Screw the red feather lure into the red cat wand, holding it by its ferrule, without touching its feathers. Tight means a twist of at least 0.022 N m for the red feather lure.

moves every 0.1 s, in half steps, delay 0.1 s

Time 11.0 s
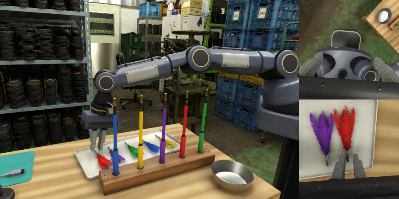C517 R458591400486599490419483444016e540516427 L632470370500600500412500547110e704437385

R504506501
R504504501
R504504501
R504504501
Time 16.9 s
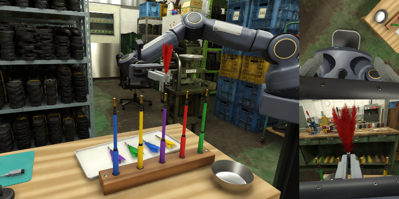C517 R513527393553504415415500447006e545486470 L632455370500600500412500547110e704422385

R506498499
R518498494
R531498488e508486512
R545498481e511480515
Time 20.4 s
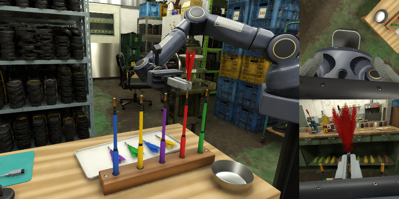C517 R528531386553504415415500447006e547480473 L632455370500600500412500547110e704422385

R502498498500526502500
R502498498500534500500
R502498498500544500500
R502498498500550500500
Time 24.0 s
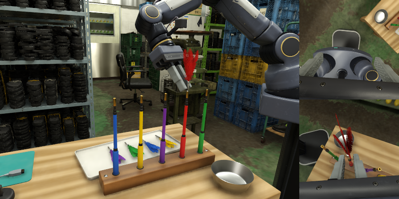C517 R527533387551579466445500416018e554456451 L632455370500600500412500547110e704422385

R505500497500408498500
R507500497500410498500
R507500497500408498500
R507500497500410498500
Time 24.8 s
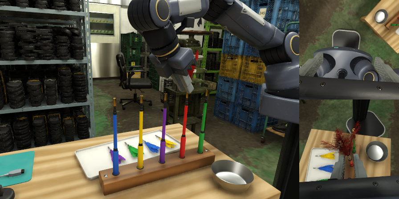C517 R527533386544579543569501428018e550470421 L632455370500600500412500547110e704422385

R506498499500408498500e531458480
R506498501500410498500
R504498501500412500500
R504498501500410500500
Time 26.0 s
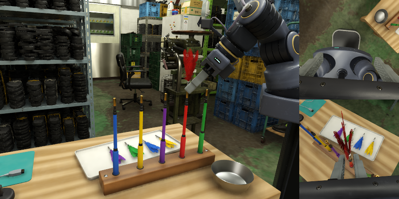C517 R528533386441578519530499595018e570440439 L632455370500600500412500547110e704422385

R504498501498462500500
R504498501498478500500
hold
hold
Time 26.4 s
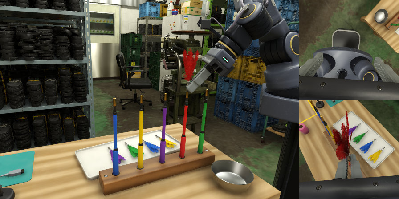C517 R528533387438578504507500600006e573437443 L632455370500600500412500547110e704422385

hold
hold
hold
R502498498500514500500e485510493
R502498498500528500500
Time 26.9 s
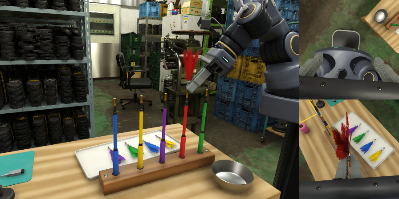C517 R528533387438579505507499600006e573437443 L632455370500600500412500547110e704422385

R502498498500544500500
R502498498498560502500
R500498498498578502500
R500498498498588502500
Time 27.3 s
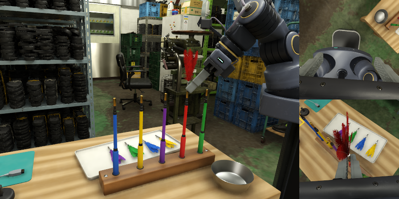C517 R528533387443579524538499593006e567442436 L632455370500600500412500547110e704422385

R500498498500592502500e466550438
R500498498500596502500
R500498500497594503500
R500498500499596504500
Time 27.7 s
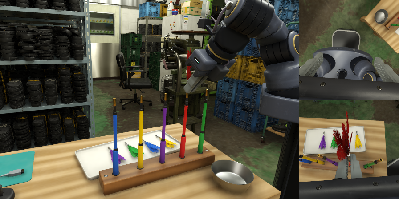C517 R528533386471578555587499549006e561452422 L632455370500600500412500547110e704421385

R500498500500596502500e473554472
R500498500500594502500
R502498500500594502500
R502498500499594504500
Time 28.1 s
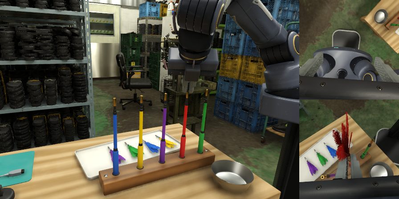C517 R528533386514578560598499479006e556463416 L632455370500600500412500547110e704422385

R502498500500594502500
R502498500500594502500e475522538
R502498500500596502500
R502498500500594502500
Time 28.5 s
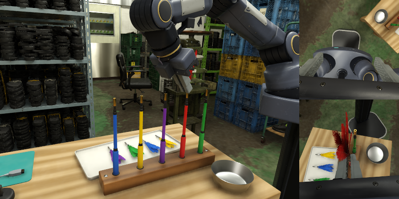C517 R527533386549579537560500420006e550469421 L632455370500600500412500547110e704422385

R504498501502594500500
R504498501502594500500
R504498501500594502500
R504498501500594502500
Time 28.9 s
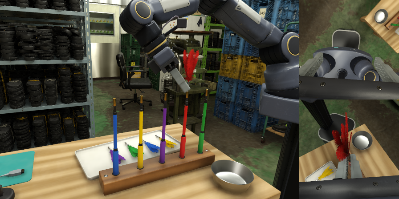C517 R527533387561579495492500400006e550463436 L632455370500600500412500547110e704422385

R504498501500594500500
R504498501500592498500
R504498499500594500500e561436548
R504498499502594500500
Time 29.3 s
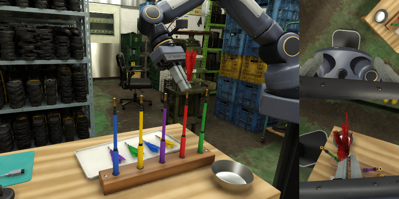C517 R527533387543579456429500430006e560449450 L632455370500600500412500547110e704422385

R504498499502592500500
R504498499500592500500
R504498499500592500500
R504498499500590498500
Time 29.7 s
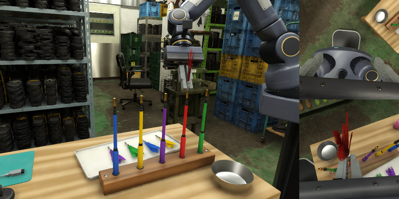C517 R528534387503579439400499494006e575436456 L632455370500600500412500547110e704422385

R504498499500574498500
R504498499500558500512
R504500499500542500500
R504500499500530500500
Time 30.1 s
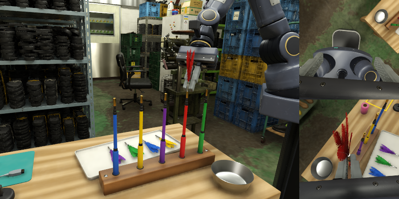C517 R528534387468579447414499551006e586430454 L632455370500600500412500547110e704422385

R502498498500522500500
R500494498500512500500
hold
R502498500500500500500
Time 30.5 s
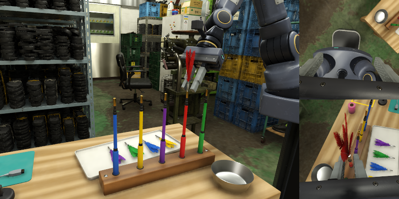C517 R528533387459579454424499565018e589428450 L632455370500600500412500547110e704422385

hold
hold
R504498501
hold
hold
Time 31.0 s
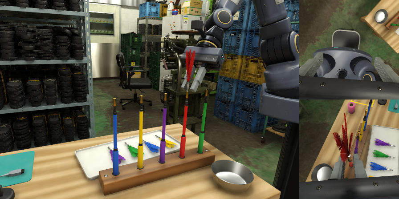C517 R528534387459579454424499565018e589428450 L632455370500600500412500547110e704422385

R504500501500492500500
R503500503500484500500
R501498504498480500500
R502496502498468498500
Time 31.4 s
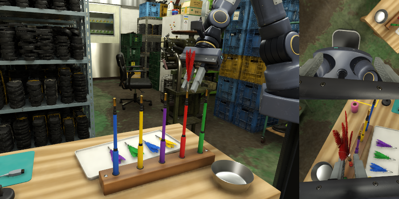C517 R528534387463579451420499559018e587429452 L632455370500600500412500547110e704422385

R502496500500452500500
R500496500500432502500
R500498500498416500500
R500498500500404500500
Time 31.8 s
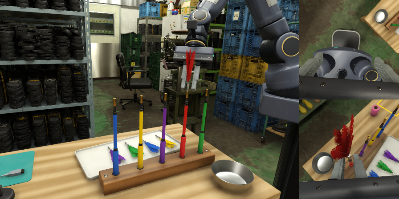C517 R528533387486579440402500522018e582432457 L632455370500600500412500547110e704422385

R502500500500398500500
R502500500500394500500
R502498500500396500500
R504498501500394500500
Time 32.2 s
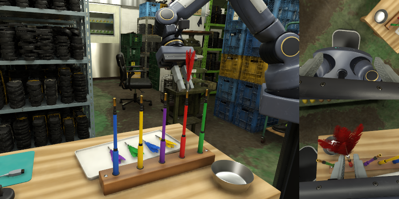C517 R527534387531579447414500449018e567443455 L631455370500600500412500547110e704422385

R504498499500392500500
R505498497500394500500
R505498497502394500500
R504498499502396500500
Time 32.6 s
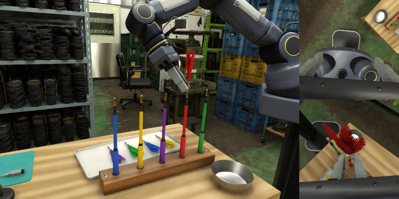C517 R527534387560579485477499403018e552459443 L632455370500600500412500547110e704422385

R505498497500394500500
R507498497500394500500
R507498497502394502500
R506498499502394502500e519494449
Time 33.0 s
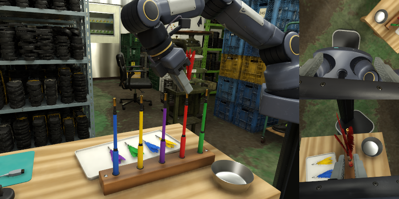C517 R527534386553579532552499415018e549469424 L632455370500600500412500547110e704422385

R506496499500392500500
R504496499500394502500
R504496499500392502500
R506498501500394500500e525450516
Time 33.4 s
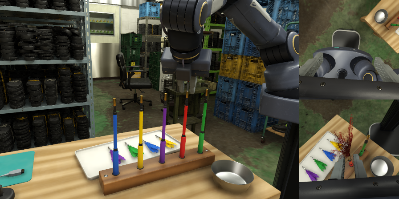C517 R528534386514579560597500478018e554464417 L632455370500600500412500547110e704422385

R506498501500394500500
R503498503500396502500
R504496501500394502500e529446555
R506496501500400500500
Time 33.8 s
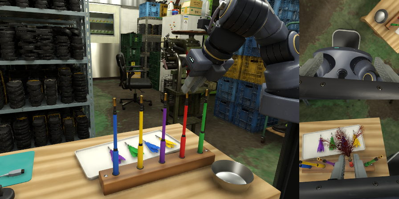C517 R528534386466579552584500554018e560452423 L632455370500600500412500547110e704421385

R506498501500404500500
R503498503500418500500
R503498503500430500482
R504498501500446498500
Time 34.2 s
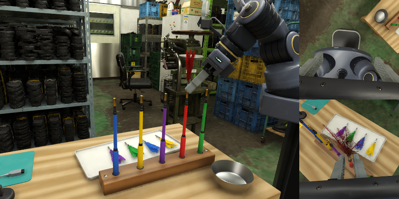C517 R528533387441578519531500595018e567442436 L632455370500600500412500547110e704422385

R504498501500462498500
R504500501498488500500
R504500501498514500500e487510493
R500498500500538500500
